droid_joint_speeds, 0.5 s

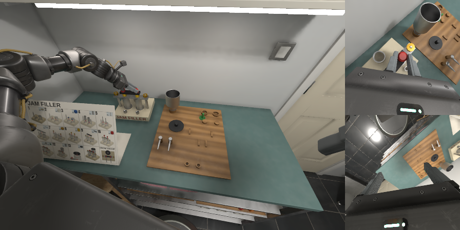R joints 151 41 -78 138 -69 59 -138, 265 -184 488, 11 16 -98, 20 96 18, 110. L joints 102 62 -116 77 -38 26 -108, 640 463 192, 46 -46 -76, -71 -71 0, 25. Torso joints 807. Base. Head 21 46. Camera 123 28 643, 64 25 -72, 36 -93 0

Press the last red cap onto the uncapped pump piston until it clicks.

[0.00, -0.01, 0.00, -0.01, 0.00, 0.00, -0.01, 0.00, -0.01, 0.00, 0.00, -0.01, 0.01, 0.01, -0.01, 0.86, -0.001, 0.000, 0.000, 0.000, 0.00, 0.00]
